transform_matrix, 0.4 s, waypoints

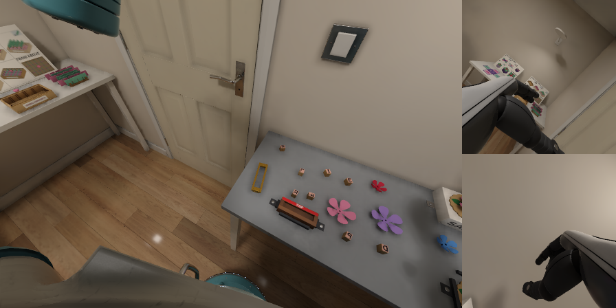R 502 -530 216, 63 -49 -60, 77 27 58, 23, tips 15 21 125, 15 73 125, 6 43 74. L 451 368 542, 93 35 -10, 35 -94 0, 96, tips 15 12 123, 21 -106 124, 4 -106 125. Base. Camera 141 20 561, 62 17 -77, 26 -96 0
right matrix: 0.126 0.769 0.627 0.502 0.830 0.265 -0.491 -0.530 -0.544 0.582 -0.605 0.216; gripper: 0.023; thumb: 0.015 0.021 0.125; index: 0.015 0.073 0.125; middle: 0.006 0.043 0.074
left matrix: 0.094 0.350 0.932 0.451 0.035 -0.937 0.348 0.368 0.995 0.000 -0.100 0.542; gripper: 0.096; thumb: 0.015 0.012 0.123; index: 0.021 -0.106 0.124; middle: 0.004 -0.106 0.125
base: 0.000 0.000 0.000

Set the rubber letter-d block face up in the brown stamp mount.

right matrix: 0.049 0.881 0.471 0.454 0.985 0.035 -0.168 -0.501 -0.165 0.472 -0.866 0.139; index: 0.015 0.074 0.125
left matrix: 0.093 0.350 0.932 0.451 0.035 -0.937 0.348 0.368 0.995 0.000 -0.100 0.542
